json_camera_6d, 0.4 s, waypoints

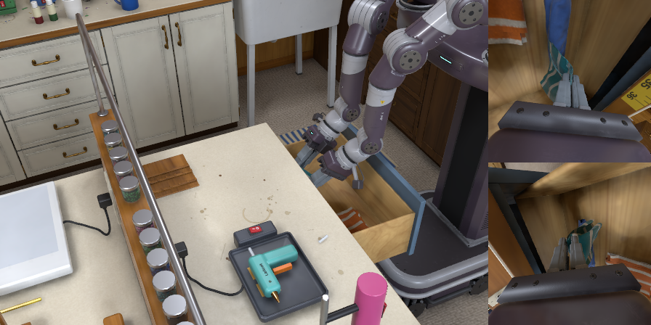R 169 4 1649, -60 72 35, 72 30 63, 10. L 198 64 1588, -65 56 50, -73 -30 -62, 6. Base. Camera 1780, -4 -76 -64
{"right": {"position": [0.169, 0.004, 1.649], "rotation": [-0.351, -0.623, 0.699, 0.723, 0.295, 0.625], "gripper": 0.010}, "left": {"position": [0.198, 0.064, 1.588], "rotation": [0.199, 0.771, -0.605, -0.730, -0.295, -0.616], "gripper": 0.006}, "base": [0.000, 0.000, 0.000]}

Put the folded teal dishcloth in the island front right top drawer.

{"right": {"position": [0.176, 0.036, 1.678], "rotation": [-0.319, -0.664, 0.676, 0.742, 0.268, 0.614], "gripper": 0.008}, "left": {"position": [0.207, 0.097, 1.618], "rotation": [0.179, 0.800, -0.573, -0.753, -0.264, -0.603], "gripper": 0.002}, "base": [0.000, 0.000, 0.000]}
